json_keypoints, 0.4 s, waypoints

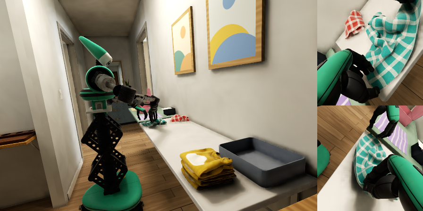R 387 -120 67, 0 -1 -100, -1 100 -1, 0, tips 15 41 125, 21 52 126, 5 49 126, -13 47 121, -28 49 109. L 342 108 47, 2 -2 -100, -92 39 -3, 35, tips 15 -22 125, 21 -71 126, 4 -72 126, -13 -72 121, -28 -74 109. Base. Camera 97 -1393 408, 27 95 -16, 95 -29 -9
{"right": {"points": [387.1, -118.5, 187.2, 387.6, -129.6, 67.3, 387.4, -109.6, 67.1], "thumb": [15.4, 40.8, 125.0], "index": [21.2, 51.8, 125.7], "middle": [4.9, 49.4, 125.5], "ring": [-12.5, 46.8, 121.4], "little": [-27.7, 48.8, 109.1]}, "left": {"points": [339.5, 109.8, 167.3, 317.3, 118.1, 46.5, 367.7, 97.1, 48.1], "thumb": [14.8, -21.9, 124.6], "index": [20.7, -71.1, 125.7], "middle": [4.1, -71.8, 125.7], "ring": [-12.6, -71.9, 121.4], "little": [-27.9, -73.8, 109.2]}, "base": [0.0, 0.0, 0.000]}

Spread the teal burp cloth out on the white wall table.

{"right": {"points": [387.2, -118.6, 187.2, 387.7, -129.7, 67.3, 387.5, -109.7, 67.1], "thumb": [20.1, 81.0, 102.3], "index": [19.1, 30.0, 114.6], "middle": [4.9, 38.3, 119.3], "ring": [-12.5, 47.6, 121.4], "little": [-27.6, 48.8, 109.1]}, "left": {"points": [338.2, 109.8, 144.3, 314.2, 116.1, 23.7, 366.7, 99.9, 24.9], "thumb": [14.6, -21.9, 124.6], "index": [20.7, -71.0, 125.7], "middle": [4.2, -71.6, 125.7], "ring": [-12.6, -72.0, 121.3], "little": [-27.2, -74.1, 108.7]}}
